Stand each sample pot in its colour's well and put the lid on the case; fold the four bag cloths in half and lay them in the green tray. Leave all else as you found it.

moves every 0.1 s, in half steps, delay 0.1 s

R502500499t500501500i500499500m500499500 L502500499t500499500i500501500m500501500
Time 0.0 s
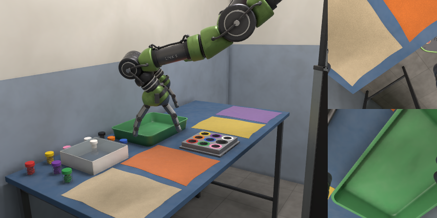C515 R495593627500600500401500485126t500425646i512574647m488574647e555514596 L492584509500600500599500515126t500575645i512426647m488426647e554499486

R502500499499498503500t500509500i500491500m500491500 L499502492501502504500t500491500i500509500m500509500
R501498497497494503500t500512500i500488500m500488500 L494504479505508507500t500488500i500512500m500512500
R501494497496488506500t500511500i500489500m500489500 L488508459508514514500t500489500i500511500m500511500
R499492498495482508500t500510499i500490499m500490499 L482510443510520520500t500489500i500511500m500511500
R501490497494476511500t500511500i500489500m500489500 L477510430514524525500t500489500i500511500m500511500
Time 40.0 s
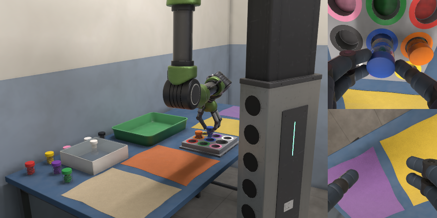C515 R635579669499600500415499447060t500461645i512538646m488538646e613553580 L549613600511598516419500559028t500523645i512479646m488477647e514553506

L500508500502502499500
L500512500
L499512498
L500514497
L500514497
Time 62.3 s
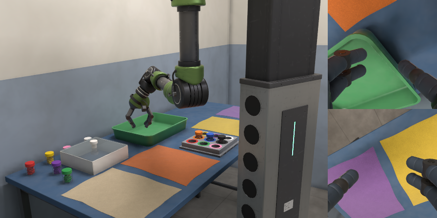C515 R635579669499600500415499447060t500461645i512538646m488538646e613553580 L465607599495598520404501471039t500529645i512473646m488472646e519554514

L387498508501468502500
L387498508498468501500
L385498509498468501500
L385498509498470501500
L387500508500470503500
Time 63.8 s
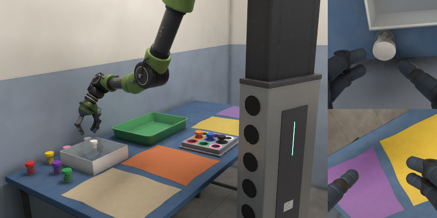C515 R635579669499600500415499447060t500461645i512538646m488538646e613553579 L408615604486598516428501431039t500529645i512473646m488472646e488542547

hold
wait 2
Lt500504500i500496500m500496500
L502506499
L502510499
L502514499
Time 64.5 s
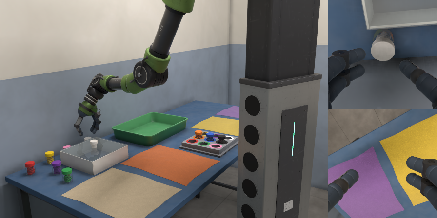C515 R635579669499600500415499447060t500461645i512538646m488538646e613553580 L407616604486598516428500431044t500531645i512470646m488470646e487542548

L502514499
L502516499
L500516497
L500514497
L500514497
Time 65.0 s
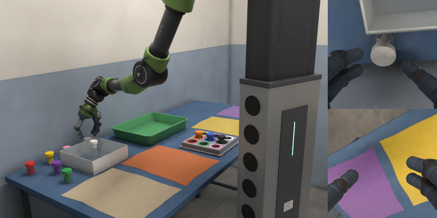C515 R635579669499600500415499447060t500461645i512538646m488538646e613553580 L408619604486598516428500431047t500533645i512469646m488469646e487541548

L502514499
L502516499
L502516499
L502516499
L500512500
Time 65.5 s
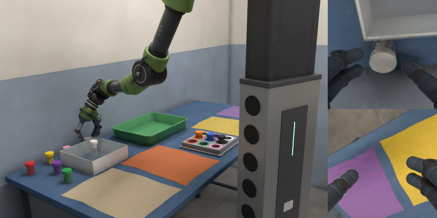C515 R635579669499600500415499447060t500461645i512538646m488538646e613553580 L408622604486598516428500431047t500533645i512469646m488469646e486541549

L502510499499500498500
hold
hold
hold
hold
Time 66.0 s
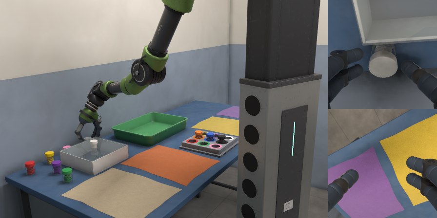C515 R635579669499600500415499447060t500461645i512538646m488538646e613553580 L408624604486598515428500431047t500533645i512469646m488469646e485540550

Lt500496500i500504500m500504500
hold
Lt500496500i500504500
Lt500496500i500504500m500504500
Lt500496500i500504500m500504500
Lt500496500i500504500m500504500
Lt500496500i500504500m500504500
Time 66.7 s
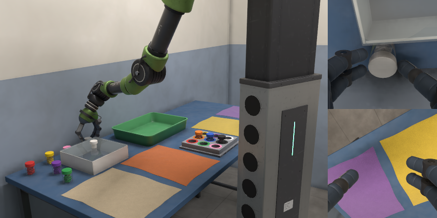C515 R635579669499600500415499447060t500461645i512538646m488538646e613553580 L408624604486598515428500431035t500527645i512474646m488474646e485540550

Lt500496500i500504500m500504500
Lt500501500i500504500m500499500
Lt500499500i500499500m500500501
Lt500495498i500502499m500503499
Lt500490497i500505498m500506498
